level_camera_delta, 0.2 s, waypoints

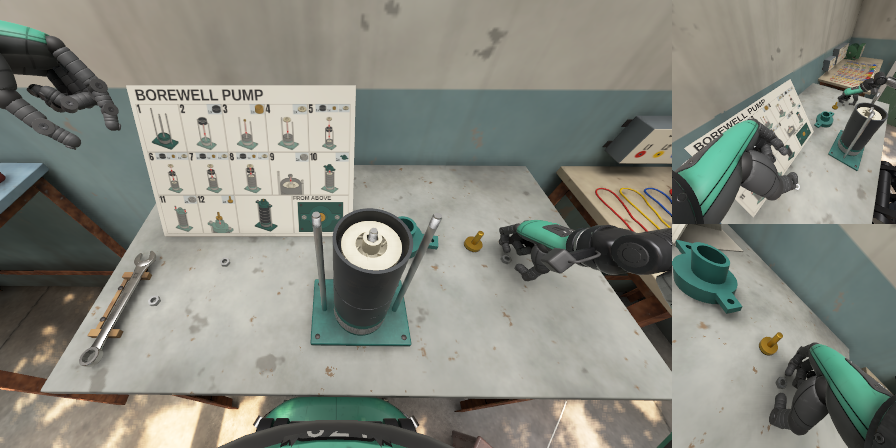R 357 458 275, 0 100 1, -17 -1 99, 16, tips 17 25 106, 17 69 108, 6 43 74, -10 40 66, -21 39 60. L -287 164 278, 45 84 -32, -58 0 -82, 16, tips 15 -25 124, 15 -69 125, 6 -43 74, -10 -40 66, -22 -39 60. Base. Head 0 45. Camera 473, 0 78 63, 100 0 0

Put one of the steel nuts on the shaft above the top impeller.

R499500501500509500501t500500500i500500500m500500500r500500500l500500500 L500500500500500500501t500500500i500500500m500500500r500500500l500500500 B500500500 E500500
